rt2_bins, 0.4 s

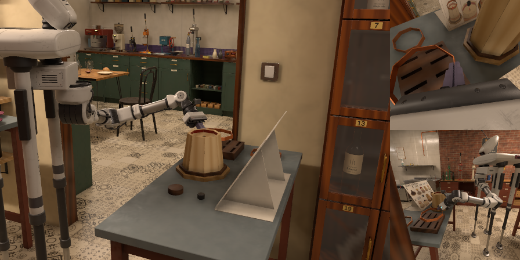R 776 203 96, 47 -63 -62, -74 -66 12, 1. Base. Camera 562 -1429 587, 10 96 -27, 100 -9 3

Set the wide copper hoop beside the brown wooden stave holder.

0 126 131 114 128 128 126 255 128 128 128
